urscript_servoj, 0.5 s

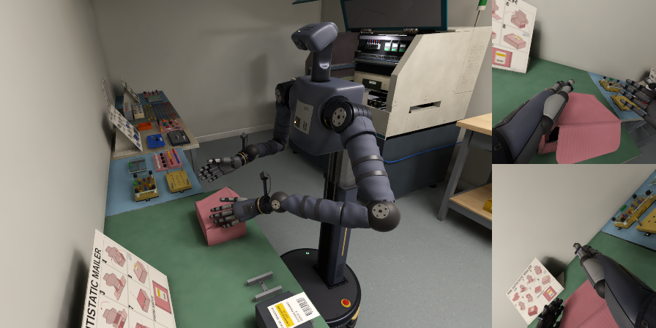R joints -6 24 -31 126 -15 -30 123, 474 -39 1061, 48 87 -11, 87 -49 -11, 29, tips 55 104 74, 27 143 97, 5 153 102, -17 145 97, -39 121 87. L joints 17 54 -51 118 29 -20 91, 456 83 980, 4 -86 -51, -100 -7 4, 30, tips 55 -104 74, 27 -143 96, 4 -154 102, -18 -145 97, -44 -120 86. Torso joints 814. Base. Camera 690 948 1613, -28 -85 -45, -94 34 -5
servoj([-0.1116, 0.4153, -0.5370, 2.1945, -0.2661, -0.5201, 2.1454]) # right
rq_move(177) # right
set_thumb([0.055, 0.104, 0.074]) # right
set_index([0.027, 0.143, 0.097]) # right
set_middle([0.005, 0.153, 0.102]) # right
set_ring([-0.017, 0.145, 0.097]) # right
set_little([-0.039, 0.121, 0.087]) # right
servoj([0.2924, 0.9409, -0.8921, 2.0512, 0.5103, -0.3466, 1.5832]) # left
rq_move(176) # left
set_thumb([0.055, -0.104, 0.074]) # left
set_index([0.027, -0.143, 0.096]) # left
set_middle([0.004, -0.154, 0.102]) # left
set_ring([-0.018, -0.145, 0.097]) # left
set_little([-0.044, -0.120, 0.086]) # left
set_torso([0.814])
set_base([0.000, 0.000, 0.0000])

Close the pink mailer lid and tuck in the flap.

servoj([0.0657, 0.5409, -0.6768, 2.2985, -0.2385, -0.8322, 1.9385]) # right
set_thumb([0.055, 0.105, 0.075]) # right
set_little([-0.040, 0.122, 0.085]) # right
servoj([0.8310, 1.0373, -1.3970, 1.9640, 0.9620, -0.3061, 1.1156]) # left
set_thumb([0.056, -0.104, 0.074]) # left
set_index([0.027, -0.144, 0.096]) # left
set_ring([-0.017, -0.145, 0.097]) # left
set_little([-0.040, -0.122, 0.085]) # left
set_base([0.000, 0.000, -0.0003])
